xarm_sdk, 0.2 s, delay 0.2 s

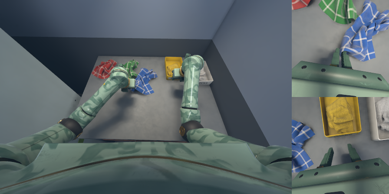R 553 -210 886, 41 1 -91, 5 -100 2, 46. L 495 113 869, 42 -1 -91, -2 -100 0, 9. Base. Head 0 60. Camera 124 0 1384, 50 0 -87, 0 -100 0
right.set_servo_cartesian([553.3, -209.5, 885.7, 179.0, -24.4, 3.4])
right.set_gripper_position(354)
left.set_servo_cartesian([494.5, 113.2, 868.8, -179.9, -24.8, -1.4])
left.set_gripper_position(66)
base.move(0.0, 0.0, 0.0)
head.move(0.0, 60.1)

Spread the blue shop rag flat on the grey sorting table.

right.set_servo_cartesian([547.0, -199.6, 885.4, 179.2, -22.9, 6.3])
left.set_servo_cartesian([494.5, 113.1, 868.6, -179.9, -24.8, -1.5])
left.set_gripper_position(39)
base.move(0.2, 0.1, 0.0)
